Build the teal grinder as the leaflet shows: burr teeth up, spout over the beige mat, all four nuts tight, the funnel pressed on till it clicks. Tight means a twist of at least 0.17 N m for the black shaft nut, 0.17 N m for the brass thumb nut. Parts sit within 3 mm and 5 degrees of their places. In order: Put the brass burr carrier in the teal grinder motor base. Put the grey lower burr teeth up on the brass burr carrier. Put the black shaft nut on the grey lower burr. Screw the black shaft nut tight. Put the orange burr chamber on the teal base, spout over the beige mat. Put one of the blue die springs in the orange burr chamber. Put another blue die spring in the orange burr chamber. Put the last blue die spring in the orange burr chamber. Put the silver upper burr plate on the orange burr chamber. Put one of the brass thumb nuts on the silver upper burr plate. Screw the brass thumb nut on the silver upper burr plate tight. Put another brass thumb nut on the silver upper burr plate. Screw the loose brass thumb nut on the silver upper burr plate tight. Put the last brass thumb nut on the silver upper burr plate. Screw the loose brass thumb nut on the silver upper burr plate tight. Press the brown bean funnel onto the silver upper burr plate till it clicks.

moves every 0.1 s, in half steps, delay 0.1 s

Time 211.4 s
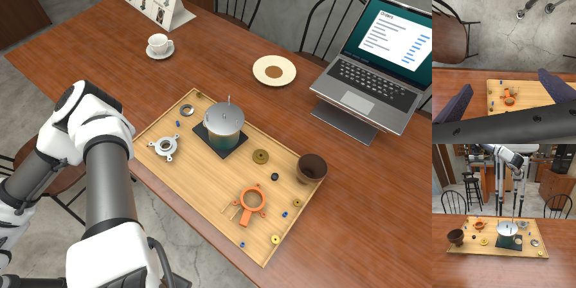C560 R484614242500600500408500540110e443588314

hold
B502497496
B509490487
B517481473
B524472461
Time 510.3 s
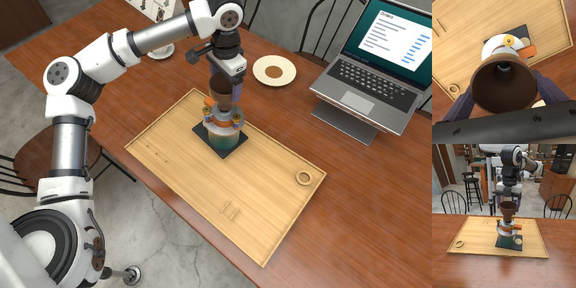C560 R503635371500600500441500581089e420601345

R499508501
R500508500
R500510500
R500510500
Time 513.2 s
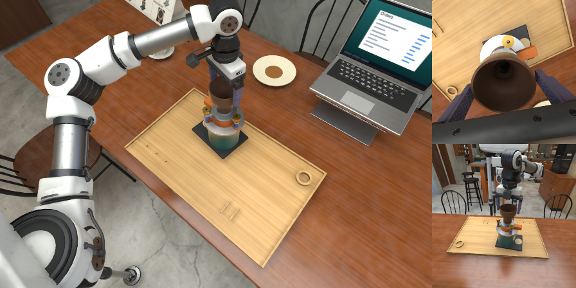C560 R503636372500600500441500581100e420601345

R485434490
R462438473
R440450458
R431464453
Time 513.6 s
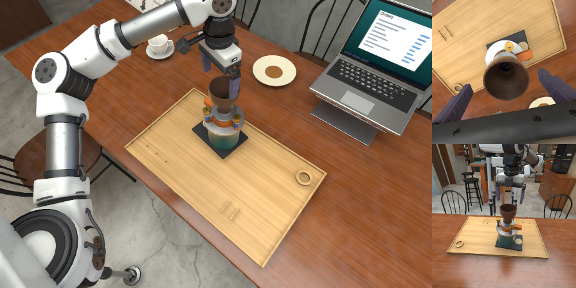C560 R496623366500600501441500581110e414595342

R437474455
R452484466
R466490477
R482496487
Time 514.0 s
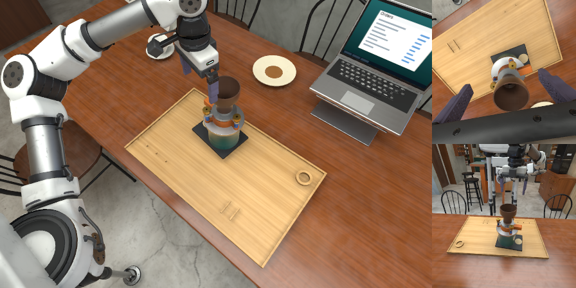C560 R485619359500600501441500581110e404594339

hold
hold
hold
hold
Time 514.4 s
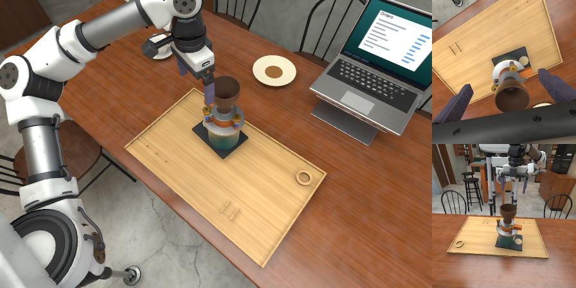C560 R485619358500600500441500581110e403594339

hold
hold
hold
hold
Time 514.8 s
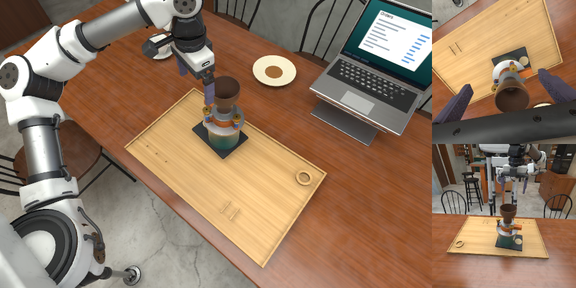C560 R485619358500600500441500581110e403594339

hold
hold
hold
hold
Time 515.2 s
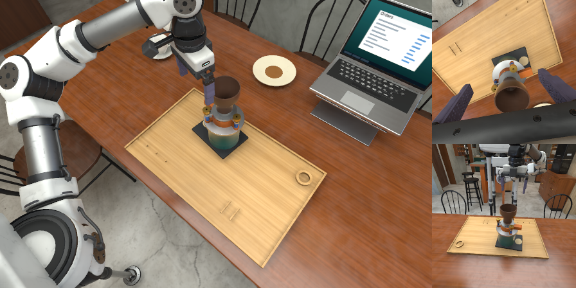C560 R485619358500600500441500581110e403594339

done
